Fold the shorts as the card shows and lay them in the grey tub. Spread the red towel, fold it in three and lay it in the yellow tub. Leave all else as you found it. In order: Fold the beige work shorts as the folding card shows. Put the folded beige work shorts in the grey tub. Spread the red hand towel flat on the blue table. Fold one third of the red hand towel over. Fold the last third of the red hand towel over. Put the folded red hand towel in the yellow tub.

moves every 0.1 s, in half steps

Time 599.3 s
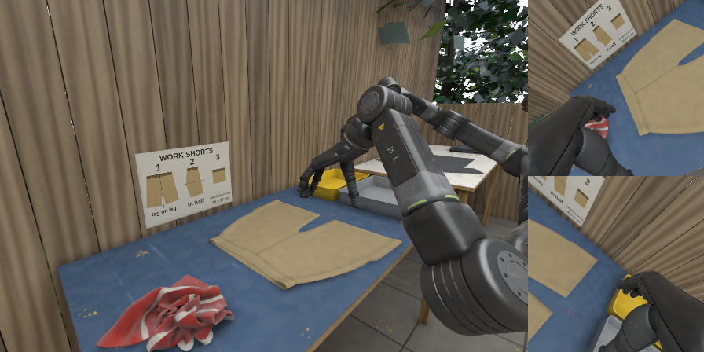C515 R591539518500600500427500568096t515488623i521606624m504606625r487607622l472604602e683525508 L535554394500600500573500431096t515512623i521394624m504394625r487393622l472396602e564556317

B548546492
R500498500 B549546491
B550547491
B550547491
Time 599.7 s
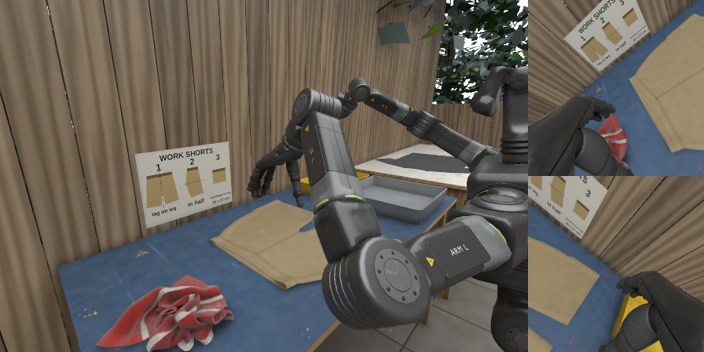C515 R564539520500600500429500570096t515488623i521606624m504606625r487607622l472604602e657525508 L505554397500600500571500430096t515512623i521394624m504394625r487393622l472396602e533556321

B548546492
B544543493
B541540493
B537536493
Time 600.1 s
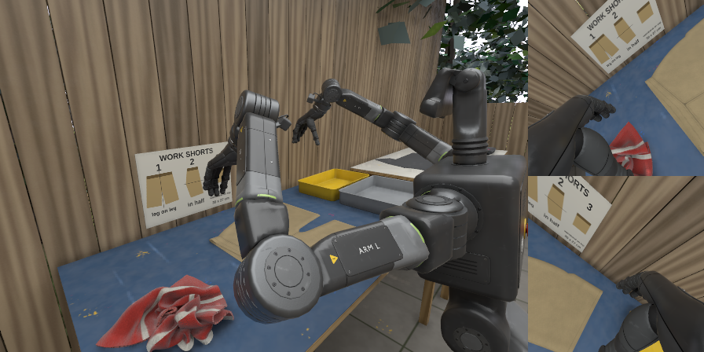C515 R543539522501600500430500572096t515488623i521606624m504606625r487607622l472604602e632525509 L482554401500600500570500428096t515512623i521394624m504394625r487393622l472396602e504556324

B532530494
B526525496
B519518497
B512511498
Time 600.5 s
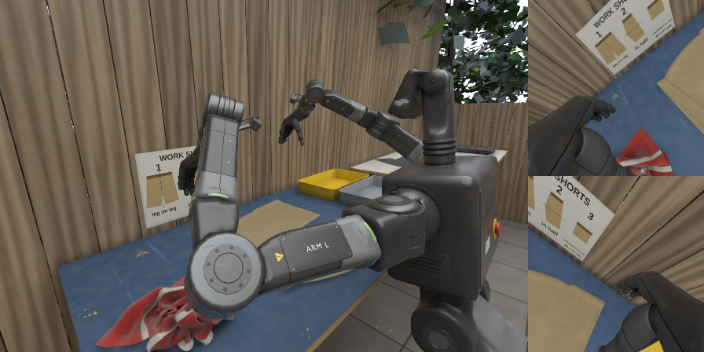C515 R528540524501600500431500573096t515488623i521606624m504606625r487607622l472604602e618525509 L465554404500600500568500427096t515512623i521394624m504394625r487393622l472396602e487556326

B505505499
hold
hold
hold
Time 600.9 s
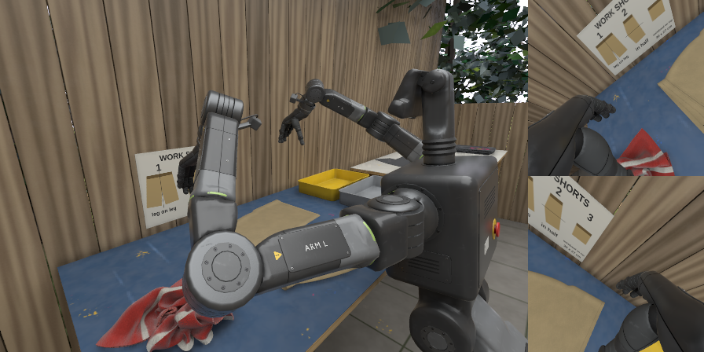C515 R528539524500600500431500573096t515488623i521606624m504606625r487607622l472604602e617525509 L465553404500600500568500427096t515512623i521394624m504394625r487393622l472396602e485556326

hold
hold
hold
hold
